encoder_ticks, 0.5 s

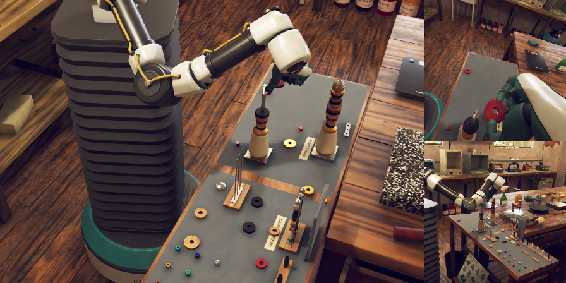R joints 33 47 96 91 -108 -25, 436 -338 1118, -27 18 -95, 55 84 0, 20, tips 17 22 107, 17 70 108, 6 44 67, -10 41 60, -21 40 54. Torso joints 451. Base. Camera 332 -1408 1895, -4 74 -67, 100 6 1
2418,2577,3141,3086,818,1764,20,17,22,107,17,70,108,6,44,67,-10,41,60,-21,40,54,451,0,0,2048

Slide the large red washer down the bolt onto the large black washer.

2340,2645,3225,3150,891,1793,5,16,24,106,17,65,107,6,44,67,-10,41,60,-21,41,54,451,0,0,2048
